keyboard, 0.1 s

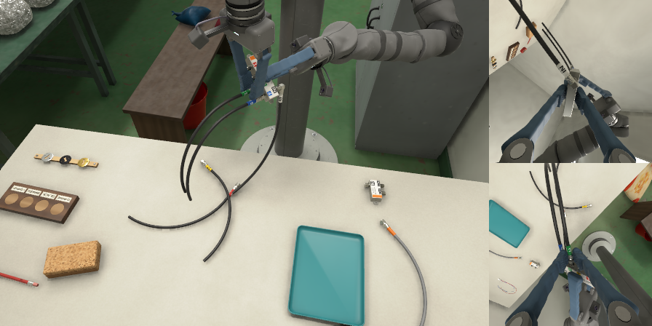R -2 473 570, 4 100 4, -64 0 77, 10. L 23 473 608, -76 -12 -63, 48 -77 -42, 16. Camera 753, -3 78 62, 100 4 0

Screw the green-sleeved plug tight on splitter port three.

R> z11 L> x16
